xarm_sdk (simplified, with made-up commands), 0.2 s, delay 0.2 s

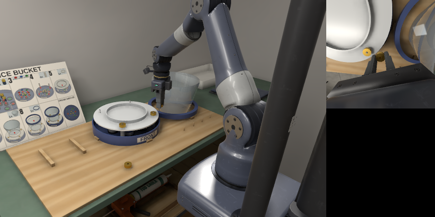R 531 -115 122, -1 1 -100, 42 -91 -1, 24. Base. Camera -206 607 583, 64 -64 -42, -69 -72 4
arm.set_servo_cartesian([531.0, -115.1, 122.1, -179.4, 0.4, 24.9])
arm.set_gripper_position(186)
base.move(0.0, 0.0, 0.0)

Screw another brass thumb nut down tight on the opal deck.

arm.set_servo_cartesian([623.8, -89.9, 125.8, -179.5, 0.4, 38.6])
arm.set_gripper_position(0)
base.move(-0.1, 0.0, 0.0)
